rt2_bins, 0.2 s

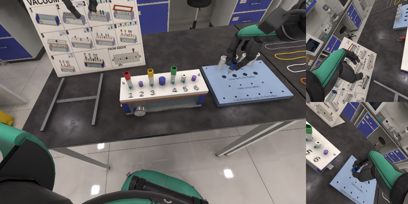R 526 -112 962, 1 0 -100, 85 53 1, 9, tips 14 34 125, 24 57 126, 6 58 125, -10 42 59, -22 41 53. L 507 351 1087, 0 0 -100, -94 34 0, 36, tips 15 -21 124, 24 -72 125, 7 -73 125, -10 -40 66, -22 -39 59. Base. Head 17 46. Camera 153 24 1231, 52 21 -83, 29 -96 -5

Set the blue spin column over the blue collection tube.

0 113 158 140 130 127 128 255 128 128 128 128 128 128 128 128 128 128 128 128 128 128 128 128 128 128 128 128 128 159 128 128 128 128 128 128 128 128 128 128 128 128 128 128 128 128 128 128 128 128
